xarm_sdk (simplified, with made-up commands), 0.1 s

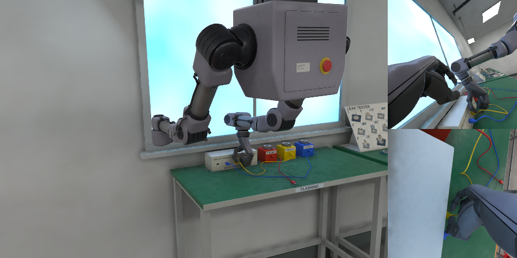R 537 -209 30, 21 56 -80, -64 -54 -55, 5, tips 16 32 108, 22 61 110, 5 44 74, -11 40 66, -27 38 59. L 547 -42 201, -13 -82 -55, -20 57 -80, 9, tips 15 -29 125, 22 -63 125, 5 -43 74, -11 -40 66, -27 -37 59. Base. Camera -751 758 555, 85 -48 -21, -50 -87 -4
right.set_servo_cartesian([537.4, -209.0, 30.4, -145.6, 14.3, -40.7])
right.set_gripper_position(45)
right.move_thumb(15.6, 32.0, 108.0)
right.move_index(22.1, 60.7, 109.8)
right.move_middle(5.0, 43.6, 74.1)
right.move_ring(-11.3, 40.3, 65.9)
right.move_little(-27.1, 38.0, 59.2)
left.set_servo_cartesian([547.3, -41.5, 201.3, -124.6, -13.7, -179.7])
left.set_gripper_position(78)
left.move_thumb(15.1, -29.3, 124.6)
left.move_index(21.9, -63.2, 125.5)
left.move_middle(5.0, -43.2, 73.9)
left.move_ring(-11.3, -39.9, 65.7)
left.move_little(-27.0, -37.2, 59.2)
base.move(0.0, 0.0, 0.0)

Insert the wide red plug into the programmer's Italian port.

right.set_servo_cartesian([536.4, -210.7, 32.4, -145.6, 14.2, -40.7])
right.set_gripper_position(49)
right.move_thumb(15.5, 31.8, 108.0)
right.move_index(22.3, 60.1, 109.7)
right.move_middle(5.0, 43.7, 73.9)
right.move_ring(-11.4, 40.5, 66.1)
right.move_little(-27.3, 37.5, 58.5)
left.move_thumb(15.0, -29.9, 124.4)
left.move_index(22.0, -63.6, 126.2)
left.move_middle(5.0, -43.3, 73.5)
left.move_ring(-11.4, -39.9, 65.8)
left.move_little(-27.2, -37.1, 59.3)
base.move(-0.1, 0.0, 0.0)
